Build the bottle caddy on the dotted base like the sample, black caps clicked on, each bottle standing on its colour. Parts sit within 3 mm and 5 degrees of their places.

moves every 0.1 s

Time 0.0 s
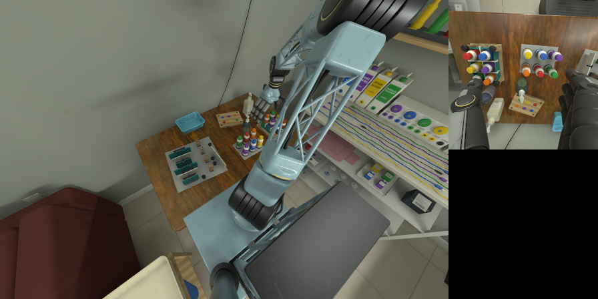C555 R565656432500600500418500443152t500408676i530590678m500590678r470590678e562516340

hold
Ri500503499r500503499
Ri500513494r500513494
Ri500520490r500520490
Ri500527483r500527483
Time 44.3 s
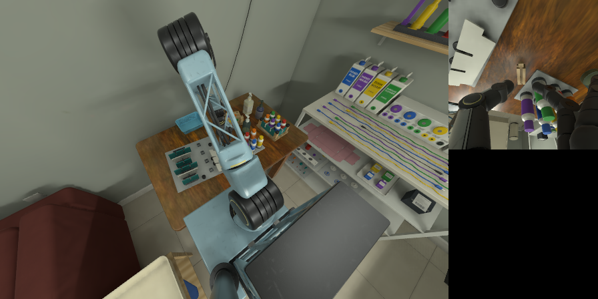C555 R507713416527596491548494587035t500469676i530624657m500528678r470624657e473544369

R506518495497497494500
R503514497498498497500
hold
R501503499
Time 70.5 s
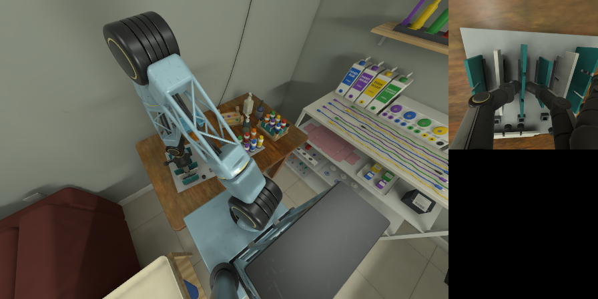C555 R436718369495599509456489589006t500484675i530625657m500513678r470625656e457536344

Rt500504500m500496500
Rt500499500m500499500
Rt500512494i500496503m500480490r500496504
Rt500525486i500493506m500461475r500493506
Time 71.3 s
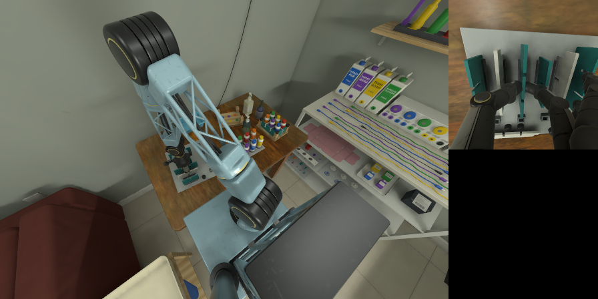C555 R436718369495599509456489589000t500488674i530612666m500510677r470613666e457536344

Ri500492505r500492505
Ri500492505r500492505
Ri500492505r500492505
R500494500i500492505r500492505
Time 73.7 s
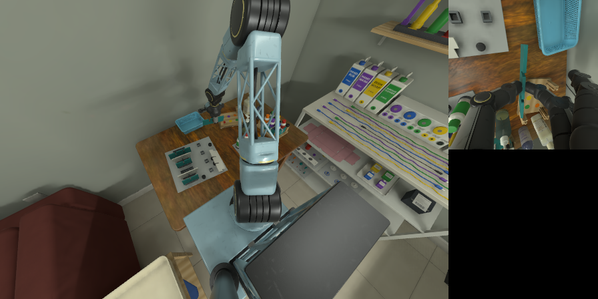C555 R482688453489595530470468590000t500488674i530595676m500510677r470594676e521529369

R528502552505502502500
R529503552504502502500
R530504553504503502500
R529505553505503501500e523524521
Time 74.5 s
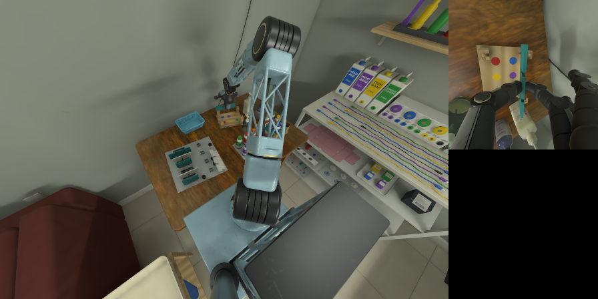C555 R504692495488591539477459588000t500488674i530595677m500510677r470594676e540549387

R518511533
R512511524503501501500
R507510514
R504507507502501500500
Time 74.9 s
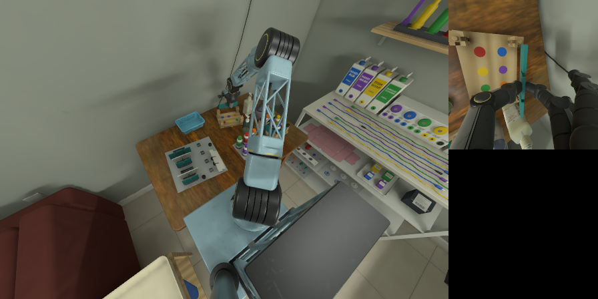C555 R509696503488590542479456587000t500488674i530595677m500510677r470594676e544557392

hold
R500501500
hold
hold
hold
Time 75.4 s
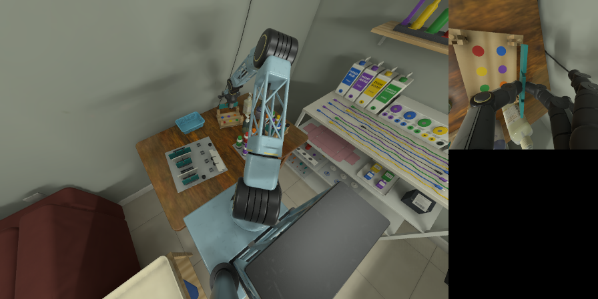C555 R509697504488590543479456587000t500488674i530595677m500510677r470594676e543557392

R499502500501500500500
R499504500502499500500
R499507499
R500506499
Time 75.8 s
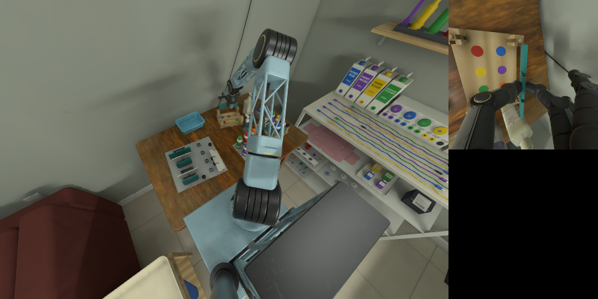C555 R509699504488589544478454586000t500488674i530595677m500510677r470594676e543558393

R500505499
R500504499
R500504499
R500503499499501499500
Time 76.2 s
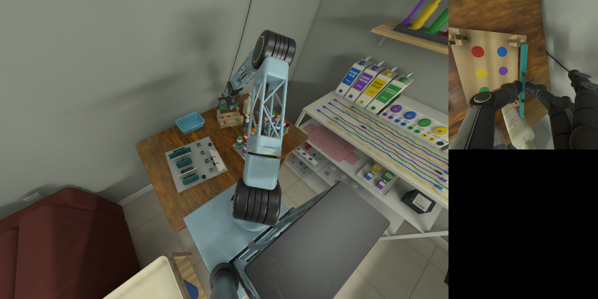C555 R509701503488589544478454586000t500488674i530595677m500510677r470594676e542559393

R500501502495501498500
R498499505490500497500
R499499508486500497500
R498500509484500497500
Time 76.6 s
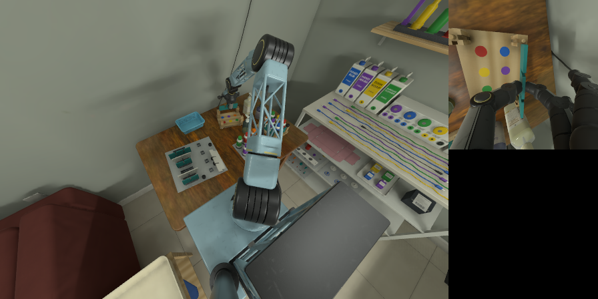C555 R509701505491594534477465591000t500488674i530595677m500510677r470594676e543564396

R496500510485500496500
R496500509486500496500
R498501507489500497500
R500501504493500498500
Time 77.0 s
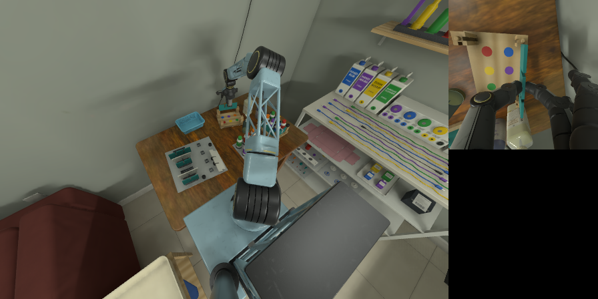C555 R508701508496599515476485596000t500488674i530595677m500510677r470594676e540575402

R500500502
R499499500499500500500
Re505503501
R500500500
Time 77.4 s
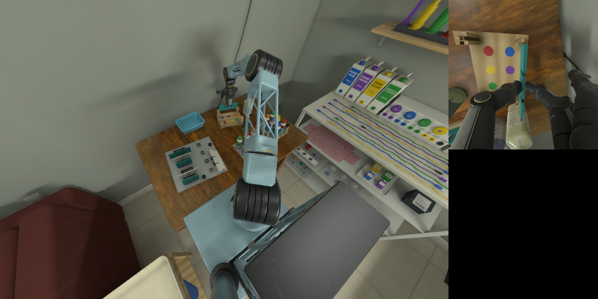C555 R508701508496599512476488596000t500488674i530595677m500510677r470594676e540577403

hold
hold
R500506500
R500514500
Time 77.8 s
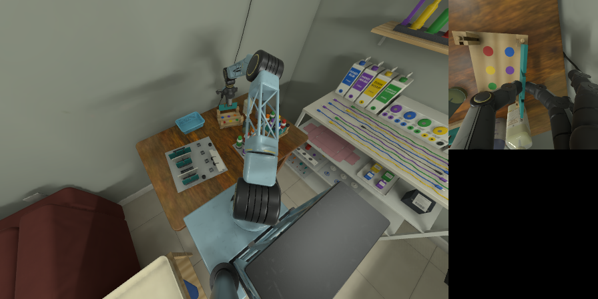C555 R508702508496599512476488596000t500488674i530595677m500510677r470594676e541578403

R500520500
R500520500
R500520500
R500520499
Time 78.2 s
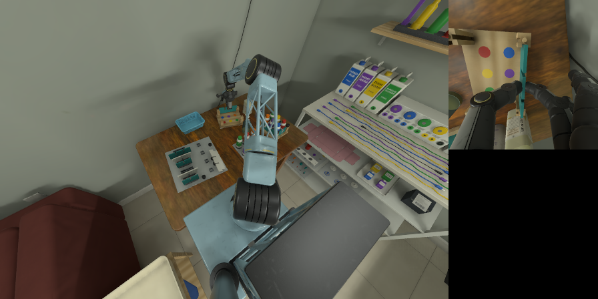C555 R508710508496599512476488596000t500488674i530595677m500510677r470594676e540583405

R499515500
R500510500
hold
R500502500
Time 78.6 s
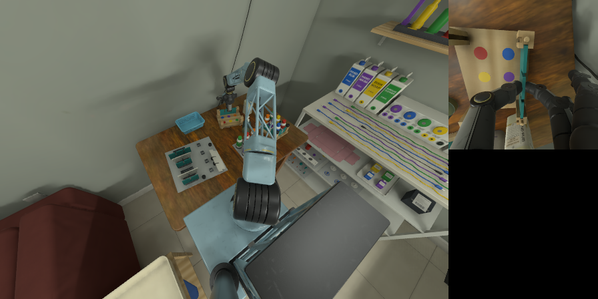C555 R508715508496599512476488596000t500488674i530595677m500510677r470594676e540586406

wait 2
Rt500525487m500461475
Rt500509497m500485494
Rt500499500m500499500
Rm500501500
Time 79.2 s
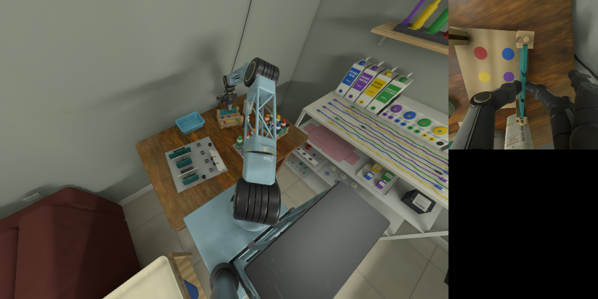C555 R508715508496599512476488596002t500486675i530595677m500511678r470594676e539586406

Rt500500499
Rt500500499m500500499
Rt500497500i500504498m500503500r500504498
Rt500496500m500503499
hold
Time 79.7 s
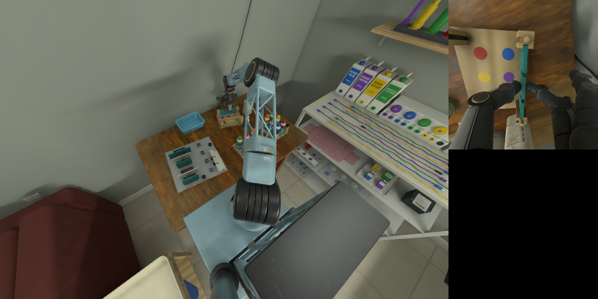C555 R508715508496599512476488596007t500484674i530597675m500514677r470596675e539586406

Ri500511494m500502500r500511495
R500498500t500499501i500517490m500502501r500514492
R500491500t500499501i500516490r500519488
R499484498t500499501i500515489m500502501r500517489
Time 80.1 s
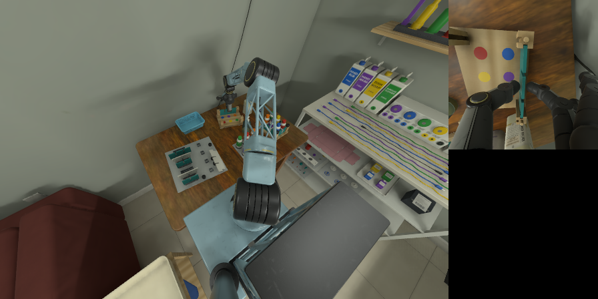C555 R508714508496599512476488596012t500481675i530612667m500516677r470611667e540585406

R497480493t500499501i500511491r500512491
R494482485500499500500i500508494r500507495
R488483471
R483486457500498500500
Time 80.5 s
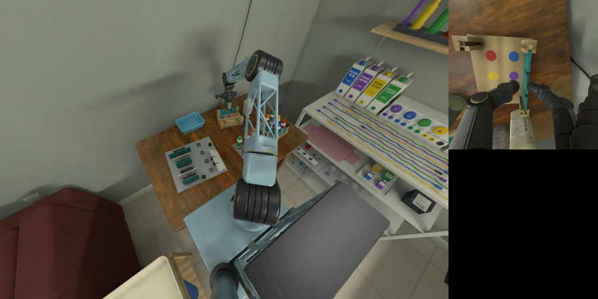C555 R505707502496599512476487596014t500480676i530624657m500517678r470624657e539575402

R479488449499498500500i500500499e497458480
R478490446499498500500e495461480
R478492445499498500500i500501499e492463480
R477493444499497500500e489465480
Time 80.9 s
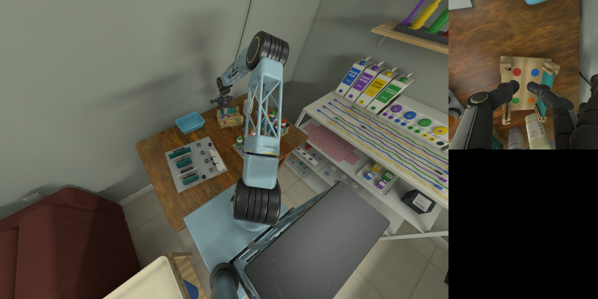C555 R497703481496599512473487595014t500480676i530624657m500518678r470624657e537558394

R477494444r500500499e487468480
R478496445499498500500e485471480
R477496445499498500500r500501499e483473480
R477496444499497500500e482474480
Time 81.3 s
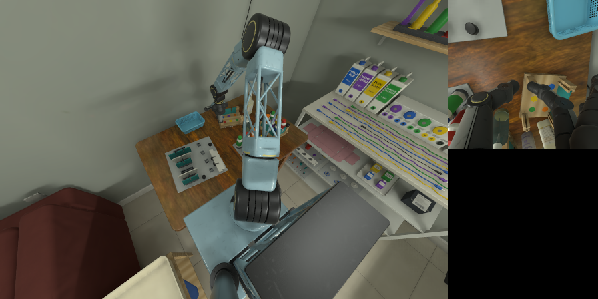C555 R488701459496599512470487594014t500480676i530625657m500518678r470624657e531545385

R477496444e480476480
R478497445499498499500e479478480
R477497445499498499500e477480480
R477498445498497500500e476481479
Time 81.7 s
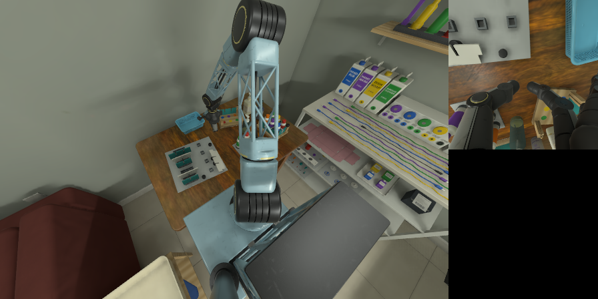C555 R479699437496599512467487593014t500480676i530625657m500518678r470625657e522536376

R477499444e474482479
R477499444499498500500e472483478
R477500444499498499500e470484477
R477500445499497500500e469486476
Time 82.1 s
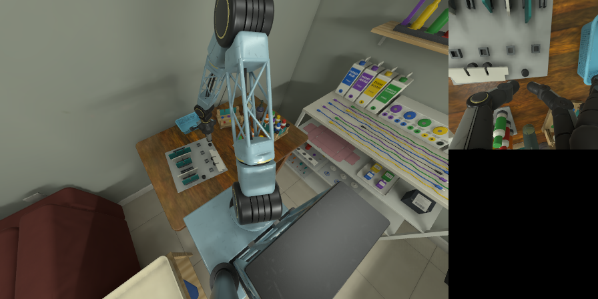C555 R469699414495599511464488593014t500480676i530625657m500518678r470625657e510528367

R477501445e467487475
R477501445500498500500e467488475
R478501448500498499500
R480502452499497499500
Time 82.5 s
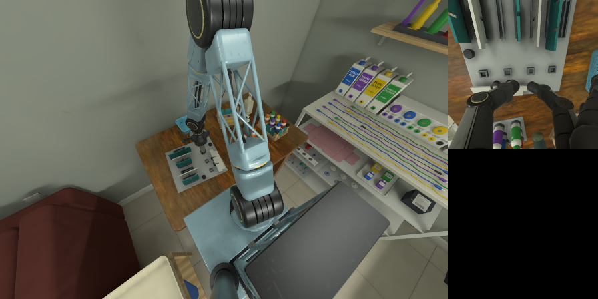C555 R461700392495599511461488591014t500480676i530625657m500518678r470625657e496523356

R482503456
R484504458499498500500
R483503459
R484503461500498500500
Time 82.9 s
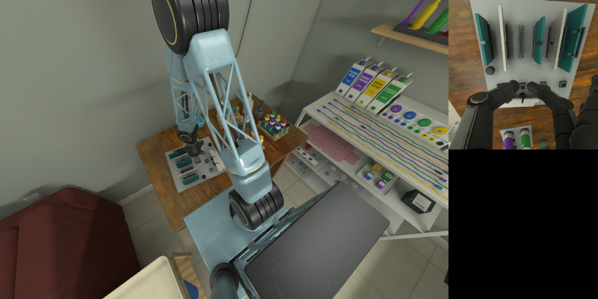C555 R454701375495599510459489590014t500480676i530625657m500518678r470625657e483522346

R484504463
R485506464
R485507465500499500500
R486508465500498500500
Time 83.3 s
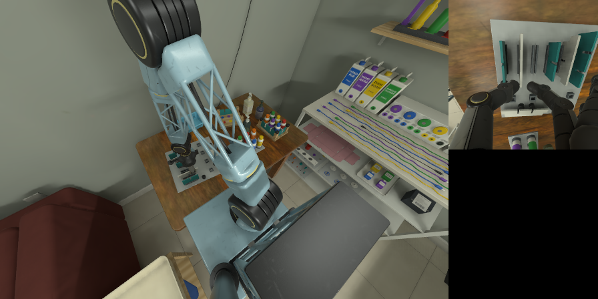C555 R447703360495599510457489590014t500480676i530625657m500518678r470625657e470522334

R487509467
R488511471499499500500
R490513476499499500500
R494513485
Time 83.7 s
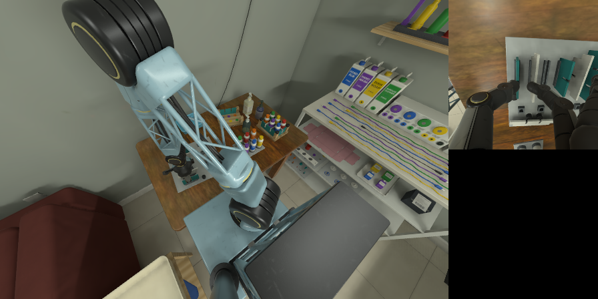C555 R443707348495599510456489589014t500480676i530625657m500518678r470625657e459525325

R497510492500499500500
R500505498
hold
R500500500
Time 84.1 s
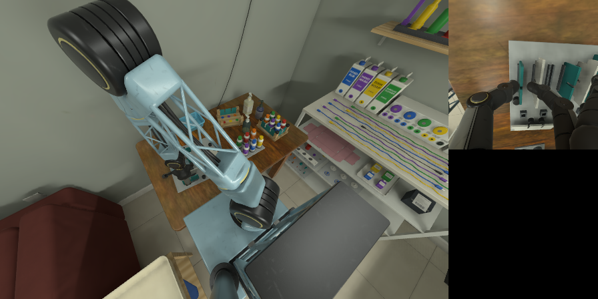C555 R442710346495599510455489589014t500480676i530625657m500518678r470625657e454527323

hold
hold
hold
R501506500
R501512499
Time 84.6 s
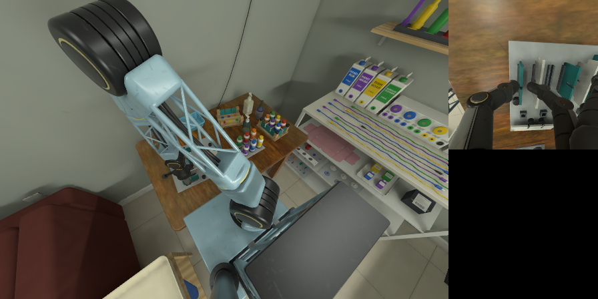C555 R442711346495599510455489589014t500480676i530625657m500518678r470625657e453528323

R501516499
R500515500
R501512500
R500509500
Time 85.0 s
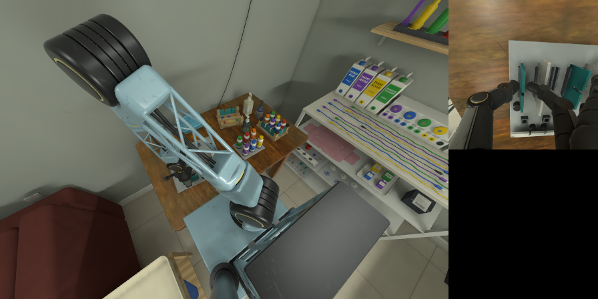C555 R442717346495599509455489589014t500480676i530625657m500518678r470625657e447533323

hold
hold
hold
Rt500504500m500497500
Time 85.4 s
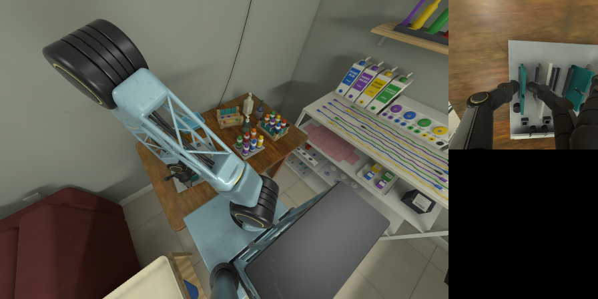C555 R442718346495599510455489589014t500481676i530625657m500518678r470625657e445535323

Rt500505500m500496500
Rt500505500m500495500
Rt500505500m500495500
Rt500505500m500495500
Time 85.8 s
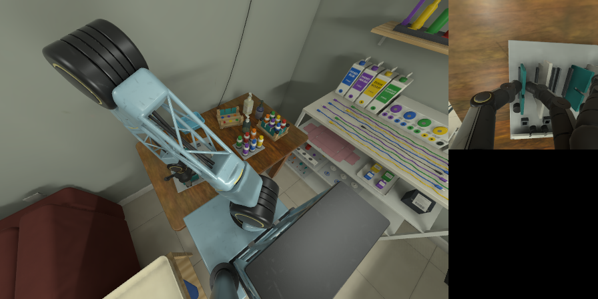C555 R442718346495599510455489589004t500486676i530625657m500513678r470625657e445535323

Rt500501500m500499500
Rt500513494i500496503m500479490r500496503
Rt500526485i500493506m500461475r500493506
Rt500535478i500493506m500450462r500493506
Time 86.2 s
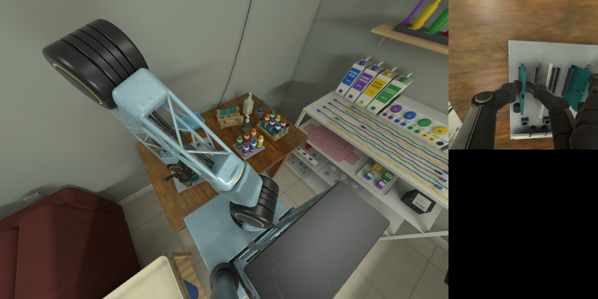C555 R442718346495599510455489589000t500488675i530620661m500511677r470620661e445535323

Ri500492506m500451463r500492506
Ri500492506r500492506
Ri500492505r500492505
Ri500492505r500492505
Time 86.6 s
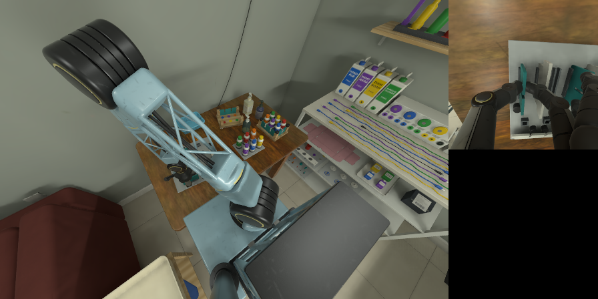C555 R442718346495599510455489589000t500489675i530610668m500511677r470610668e445535323

Ri500492505r500492505
Ri500492505r500492505
R500498500i500492505r500492505
R500490500i500491504r500491504
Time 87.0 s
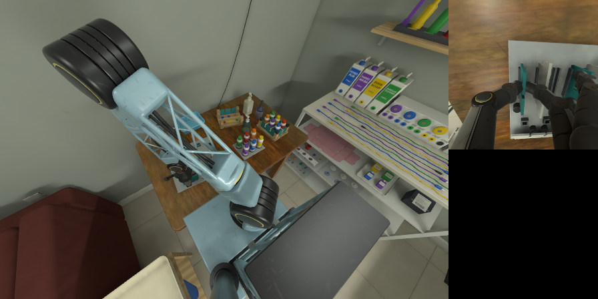C555 R442717346495599510455489589000t500489675i530601674m500511677r470601673e445534323

R501481501
R506476506500499500500i500495502r500495502
R511475511499497499500
R514477514499496499500
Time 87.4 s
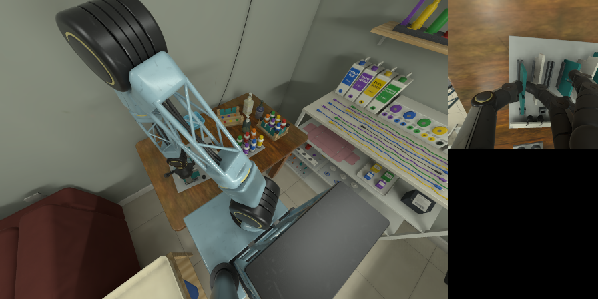C555 R445708349495599509453490587000t500489675i530595676m500511677r470595676e457526325

R516481516499495499500
R516486516499495500500
R517489518498495499500
R517490519498494499500
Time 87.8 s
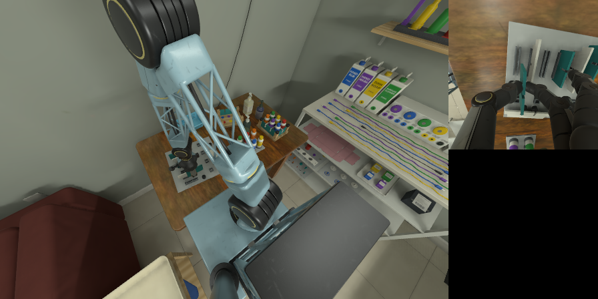C555 R451702355496600507447491584000t500489675i530594676m500511677r470594676e471521333

R518491520498494499500
R518492521498494499500e535496522
R519492522498494499500e533496519
R519492522499494499500e532497517
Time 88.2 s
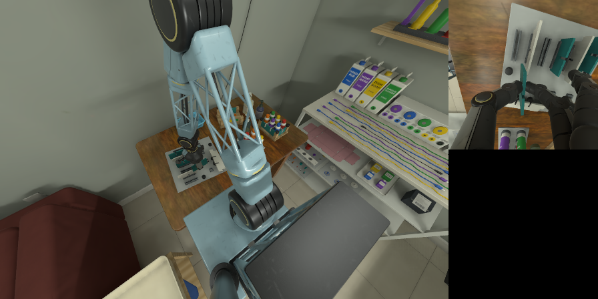C555 R459699364496600505439494579000t500489675i530594676m500511677r470594676e486519343

R521493524499493499500e533498517
R522493527498492499500e532499516
R524493530498492499500e532500515
R528492536498490498500e531500514
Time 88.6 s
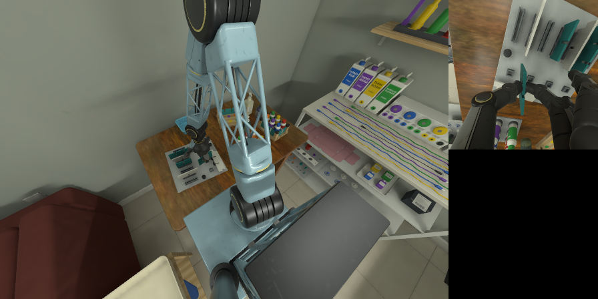C555 R468696375497600502431496572000t500489675i530594676m500511677r470594676e499518349

R532493542498488497500e529502513
R533492547498487497500e527503514
R533493548498487497500e528506516
R533494548498487497500e529507518
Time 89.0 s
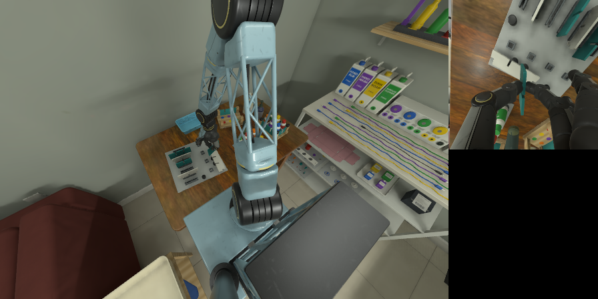C555 R481693394501600499419501558000t500489675i530594676m500511677r470594676e511519355

R533495549498487497500e528510518
R531495549498487497500
R531496549499487497500
R530496550499487497500
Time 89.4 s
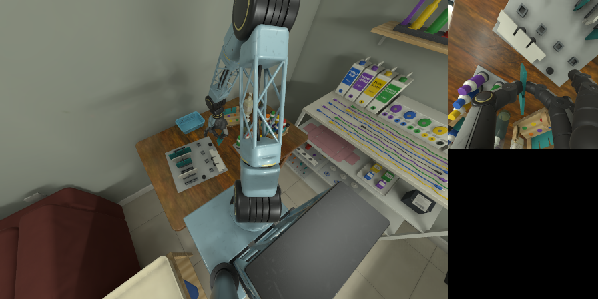C555 R494691413505600497410506542000t500489675i530594676m500511677r470594676e522523363

R529497551499487497500
R528498551499487496500
R527499551500487496500
R526499551500487496500
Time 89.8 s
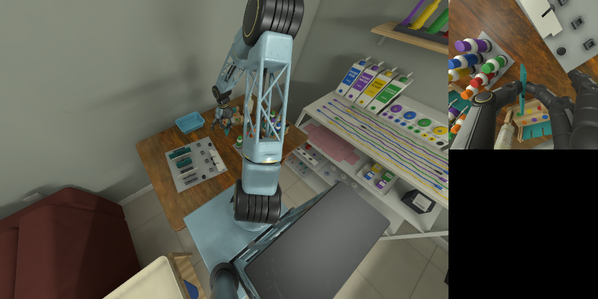C555 R505690434510599496404511525000t500489675i530594676m500511677r470594676e529530371

R527499552500487497500
R526500552500486497500
R525501553501486496500
R523501553501487496500
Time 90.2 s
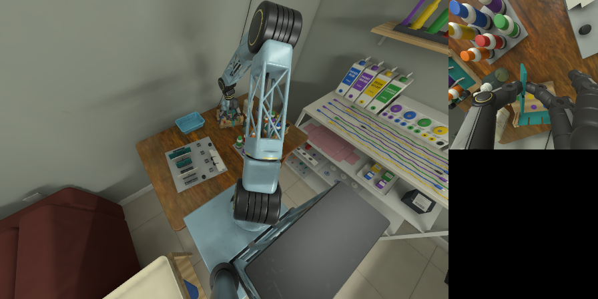C555 R515690455515599498401516506000t500489675i530594676m500511677r470594676e535539379

R522502553501487496500e511526522
R521503553501487497500
R521505553501487497500
R517506550501488497500
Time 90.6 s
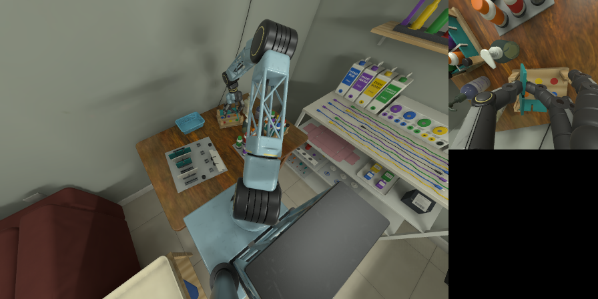C555 R524692477519598501403519489000t500489675i530594676m500511677r470594676e539551388

R515507545502489496500
R512507537502491497500
R508508530502493498500
R505508520501495499500
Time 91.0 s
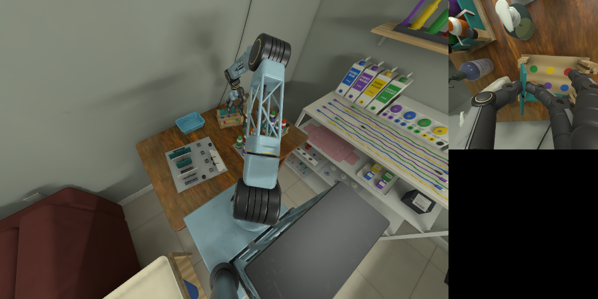C555 R529695491522597504405523478000t500489675i530594676m500511677r470594676e540562395

R502508512501497499500
R500505505
hold
hold
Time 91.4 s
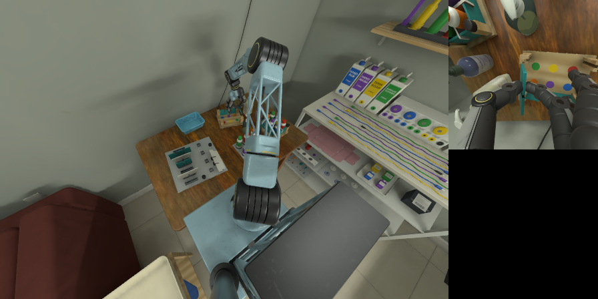C555 R529697493523597505406523476000t500489675i530594676m500511677r470594676e539565397

hold
hold
R500503500501499501500
R501506500502498501500
R501508500
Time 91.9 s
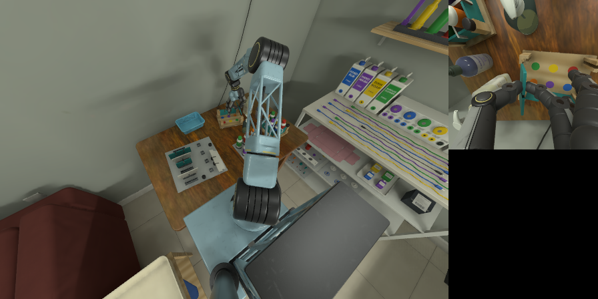C555 R529698493522597507406523475000t500489675i530594676m500511677r470594676e540565397

R500507500
R499506500
R499504500
R498503499
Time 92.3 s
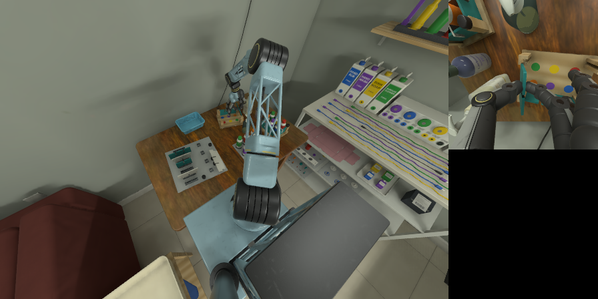C555 R529700493522597507406523475000t500489675i530594676m500511677r470594676e540566398

R498502499500500501500
R501501500499500505500
R506500501497500510500
R510500502496500514500
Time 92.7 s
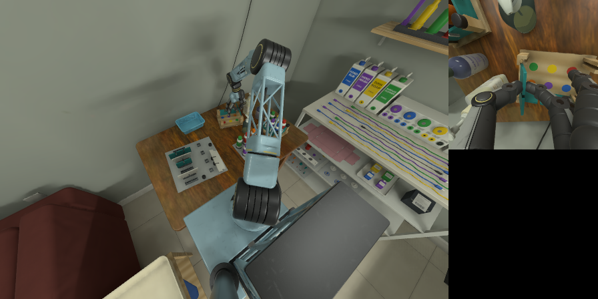C555 R530701493516599506405517475000t500489675i530594676m500511677r470594676e544567398

R510501503496500516500t500532480m500450462
R509501502496500516500
R509501502496500515500
R508501502497500512500
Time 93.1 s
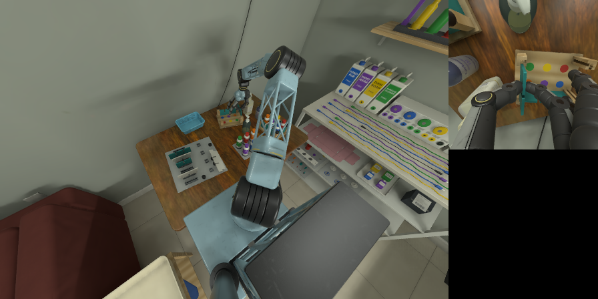C555 R533701494495600500403496474000t500489675i530594676m500510677r470594676e559573397

R505501501498500508500
R502501500
R500500500500500502500
R500500500
